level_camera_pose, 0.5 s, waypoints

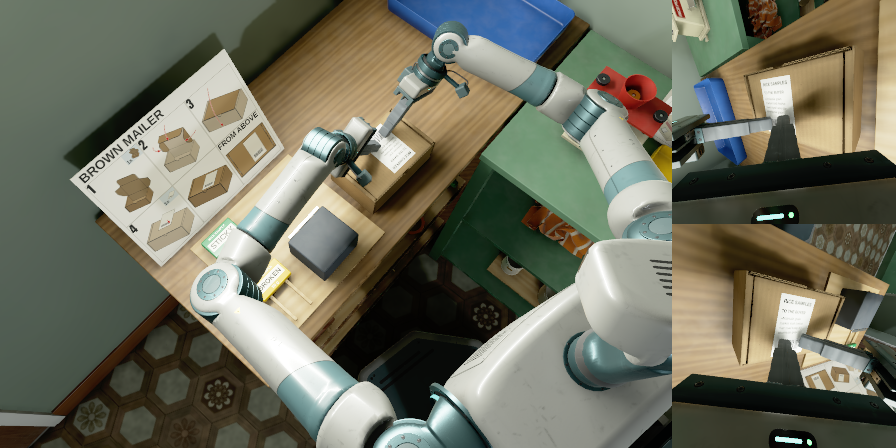R 130 1122 673, -45 83 -32, -53 -54 -65, 0. L 100 1123 632, 45 76 46, -53 65 -55, 0. Base. Camera 2069, 1 93 36, 100 -1 0
R532781418455583468447446435000 L525781408545576546447565445000 B500500500

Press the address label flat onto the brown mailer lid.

R531779420454583468447446435000 L523779410545577546447564445000
